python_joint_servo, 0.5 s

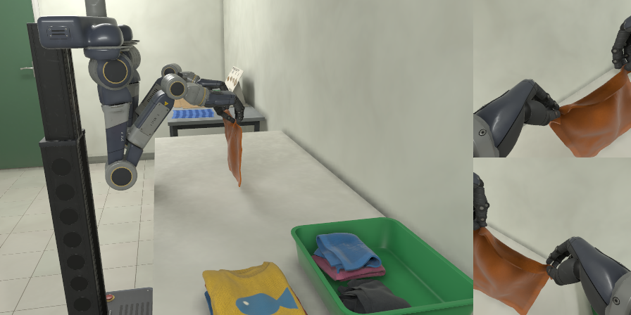R joints -20 4 12 137 7 -75 6, 440 -113 1090, 44 25 -87, 88 8 47, 0, tips 14 43 122, 21 59 126, 4 57 126, -13 52 122, -28 53 109. L joints -19 6 4 136 0 -76 9, 443 85 1094, 44 -23 -87, -87 11 -48, 0, tips 16 -37 126, 22 -50 126, 4 -50 126, -13 -47 122, -28 -49 110. Torso joints 649. Base. Camera 224 -1389 1377, 16 94 -31, 98 -18 -1
right.servo_j([-0.341, 0.063, 0.208, 2.397, 0.126, -1.316, 0.101])
right.gripper.move(0.000)
right.move_thumb(0.014, 0.043, 0.122)
right.move_index(0.021, 0.059, 0.126)
right.move_middle(0.004, 0.057, 0.126)
right.move_ring(-0.013, 0.052, 0.122)
right.move_little(-0.028, 0.053, 0.109)
left.servo_j([-0.338, 0.103, 0.067, 2.375, 0.006, -1.321, 0.155])
left.gripper.move(0.000)
left.move_thumb(0.016, -0.037, 0.126)
left.move_index(0.022, -0.050, 0.126)
left.move_middle(0.004, -0.050, 0.126)
left.move_ring(-0.013, -0.047, 0.122)
left.move_little(-0.028, -0.049, 0.110)
torso.move(0.649)
base.move(0.000, 0.000, 0.000)

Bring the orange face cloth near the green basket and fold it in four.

right.servo_j([-0.343, 0.064, 0.205, 2.397, 0.120, -1.316, 0.104])
right.move_thumb(0.018, 0.062, 0.114)
right.move_index(0.020, 0.045, 0.120)
right.move_middle(0.004, 0.049, 0.122)
left.servo_j([-0.335, 0.102, 0.069, 2.375, 0.011, -1.320, 0.151])
left.move_thumb(0.018, -0.069, 0.112)
left.move_index(0.019, -0.035, 0.119)
left.move_middle(0.005, -0.041, 0.121)
left.move_little(-0.027, -0.049, 0.110)
base.move(-0.006, -0.125, 0.000)
